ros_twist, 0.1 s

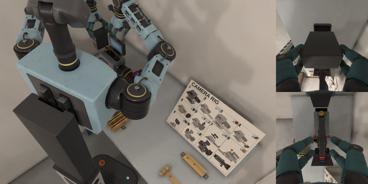R 491 106 416, 10 24 -97, 93 -36 1, 38, tips 18 -27 131, 19 27 131, -19 27 131, -19 -27 131. L 560 294 309, -11 -26 -96, 94 -35 -1, 77, tips 19 46 131, 19 -48 131, -19 -48 131, -19 46 132. Base. Camera -282 -442 1113, 54 30 -78, 49 -87 0

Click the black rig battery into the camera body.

right_twist: {linear: {x: -0.002, y: 0.003, z: 0.001}, angular: {x: 0.00, y: 0.00, z: 0.00}}
right_gripper: {position: 0.038}
right_thumb: {thumb_x: 0.000, thumb_y: 0.000, thumb_z: 0.000}
right_index: {index_x: 0.000, index_y: 0.000, index_z: 0.000}
right_middle: {middle_x: 0.000, middle_y: 0.000, middle_z: 0.000}
right_ring: {ring_x: 0.000, ring_y: 0.000, ring_z: 0.000}
left_twist: {linear: {x: -0.011, y: -0.028, z: -0.188}, angular: {x: 0.00, y: 0.00, z: 0.00}}
left_gripper: {position: 0.063}
left_thumb: {thumb_x: 0.000, thumb_y: 0.000, thumb_z: 0.000}
left_index: {index_x: 0.000, index_y: 0.000, index_z: 0.000}
left_middle: {middle_x: 0.000, middle_y: 0.000, middle_z: 0.000}
left_ring: {ring_x: 0.000, ring_y: 0.000, ring_z: 0.000}
cmd_vel: {linear: {x: 0.000, y: 0.000}, angular: {z: 0.00}}
